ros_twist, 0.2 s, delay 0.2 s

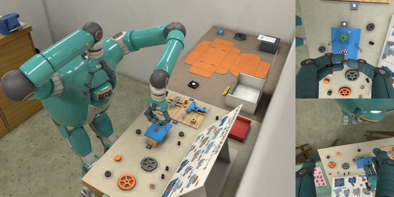R 277 -127 1147, 0 0 -100, 0 100 0, 126, tips 0 -75 146, 12 74 147, -12 74 147. L 471 8 958, 0 1 -100, 99 10 0, 4, tips 0 12 129, 12 -9 130, -12 -9 131. Base. Camera 937 -683 1783, -46 62 -64, 80 61 1

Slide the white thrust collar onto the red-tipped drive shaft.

right_twist: {linear: {x: 0.000, y: 0.000, z: 0.000}, angular: {x: 0.00, y: 0.00, z: 0.00}}
right_gripper: {position: 0.126}
right_thumb: {thumb_x: 0.000, thumb_y: 0.000, thumb_z: 0.000}
right_index: {index_x: 0.000, index_y: 0.000, index_z: 0.000}
right_middle: {middle_x: 0.000, middle_y: 0.000, middle_z: 0.000}
left_twist: {linear: {x: -0.004, y: 0.001, z: -0.061}, angular: {x: 0.00, y: 0.00, z: 0.00}}
left_gripper: {position: 0.000}
left_thumb: {thumb_x: 0.000, thumb_y: 0.000, thumb_z: 0.000}
left_index: {index_x: 0.000, index_y: 0.000, index_z: 0.000}
left_middle: {middle_x: 0.000, middle_y: 0.000, middle_z: 0.000}
cmd_vel: {linear: {x: 0.000, y: 0.000}, angular: {z: 0.00}}
